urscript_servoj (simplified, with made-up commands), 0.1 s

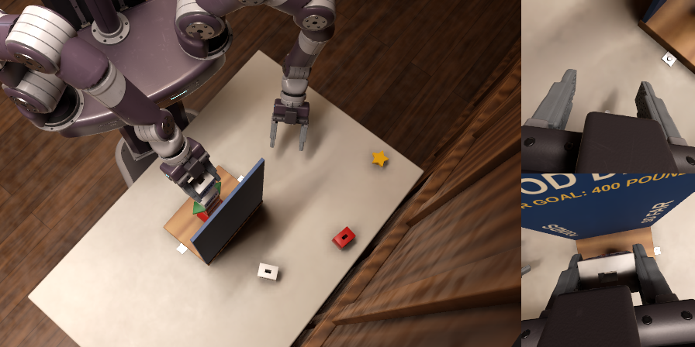R joints -41 -12 62 102 81 -9 -65, 366 27 309, 47 19 -87, 38 -93 0, 56. L joints 61 43 69 79 -85 -45 -15, 298 298 90, 58 -41 -71, -57 -82 0, 71. Torso joints 812. Base. Camera 714 -28 1487, -25 15 -96, 47 88 1
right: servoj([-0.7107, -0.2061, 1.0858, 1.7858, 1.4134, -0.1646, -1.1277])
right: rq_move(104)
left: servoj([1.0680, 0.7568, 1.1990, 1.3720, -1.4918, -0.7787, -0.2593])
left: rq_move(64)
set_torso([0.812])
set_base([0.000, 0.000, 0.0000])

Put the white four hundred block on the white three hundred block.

right: servoj([-0.7105, -0.2250, 1.1411, 1.7516, 1.3928, -0.1647, -1.1073])
right: rq_move(122)
set_base([0.000, 0.000, -0.0001])
